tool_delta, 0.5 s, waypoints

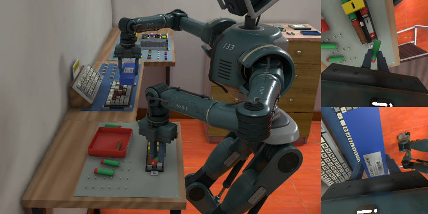R -134 580 1674, 0 100 0, 100 0 -1, 58. L -1 644 1061, 0 100 -1, 85 -1 -53, 16. Base. Camera 711, 0 41 91, 100 -1 0

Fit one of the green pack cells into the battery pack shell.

R500500500500500500490 L548478509501500438484 B500500500
